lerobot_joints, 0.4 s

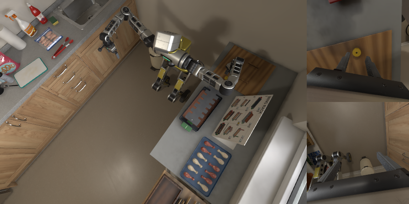R joints 23 114 -16 109 114 -90 11, 308 -458 178, 0 0 -100, 0 -100 0, 110. L joints 137 68 52 120 -101 -76 -39, -171 466 67, 0 0 -100, -47 -88 1, 46. Torso joints 287. Base. Camera 679 444 1281, -20 -27 -94, -63 77 -9
{"right_j1.pos": 22.9, "right_j2.pos": 114.4, "right_j3.pos": -16.2, "right_j4.pos": 109.3, "right_j5.pos": 113.8, "right_j6.pos": -90.3, "right_j7.pos": 11.2, "right_grip.pos": 100, "left_j1.pos": 137.1, "left_j2.pos": 67.6, "left_j3.pos": 52.3, "left_j4.pos": 119.5, "left_j5.pos": -101.2, "left_j6.pos": -75.8, "left_j7.pos": -39.4, "left_grip.pos": 42, "t1.pos": 286.8, "forward.pos": 0.0, "left.pos": 0.0, "turn_left.pos": 0.0}

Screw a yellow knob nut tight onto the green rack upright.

{"right_j1.pos": 22.9, "right_j2.pos": 114.4, "right_j3.pos": -16.2, "right_j4.pos": 109.3, "right_j5.pos": 113.8, "right_j6.pos": -90.3, "right_j7.pos": 11.1, "right_grip.pos": 100, "left_j1.pos": 138.8, "left_j2.pos": 69.0, "left_j3.pos": 57.5, "left_j4.pos": 119.4, "left_j5.pos": -97.4, "left_j6.pos": -69.8, "left_j7.pos": -40.0, "left_grip.pos": 42, "t1.pos": 286.9, "forward.pos": 0.0, "left.pos": 0.0, "turn_left.pos": 0.0}
